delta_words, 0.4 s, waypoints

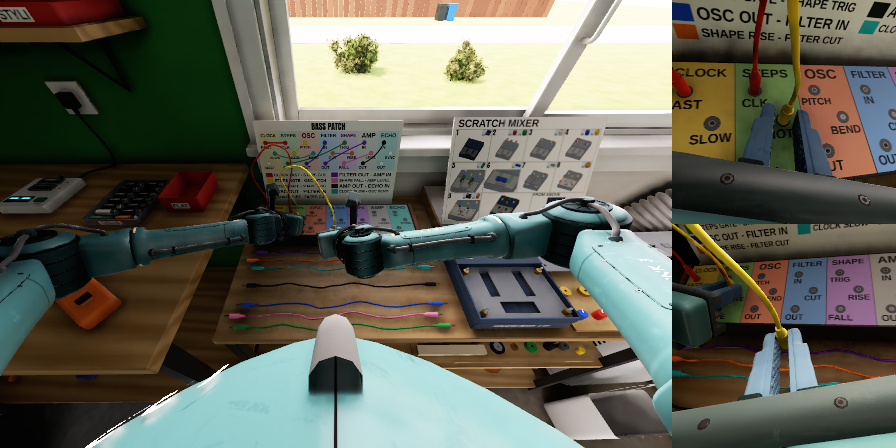R -1 423 381, -21 61 77, 96 0 26, 10. L -120 485 494, 20 60 77, 97 0 -25, 19. Base. Head 0 46. Camera 559, 0 72 70, 100 0 0

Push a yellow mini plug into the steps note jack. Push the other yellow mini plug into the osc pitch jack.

R right 0 close 9 L up 1 near 2 tipaway 0 close 1 B500500500 E500500
